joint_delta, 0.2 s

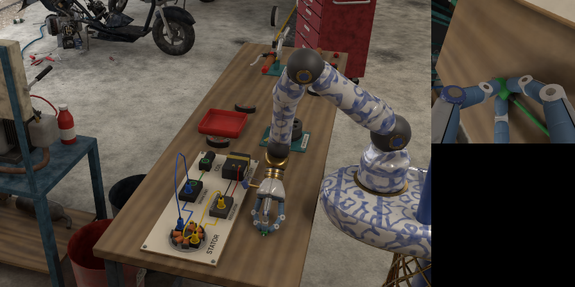R joints -21 46 -22 132 92 58 5, 374 177 855, -1 68 -73, 1 -73 -68, 12, tips 0 -13 145, 14 5 145, -14 5 145. Torso joints 580. Base. Camera 189 1355 1857, 24 -82 -51, -96 -28 0

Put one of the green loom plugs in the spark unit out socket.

R500502501500502499499488t500508496i486496493m514495493 B500500500
